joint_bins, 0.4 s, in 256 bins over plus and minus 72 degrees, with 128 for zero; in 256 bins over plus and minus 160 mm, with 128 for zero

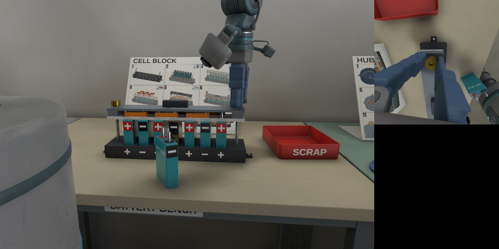R joints 54 46 90 1 44 -113, 394 -490 952, 0 1 -100, -86 51 0, 24. Torso joints 264. Base. Camera -311 -275 1079, 96 -11 -25, -12 -99 -1

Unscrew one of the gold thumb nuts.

129 129 125 127 129 48 0 128 128 128 128
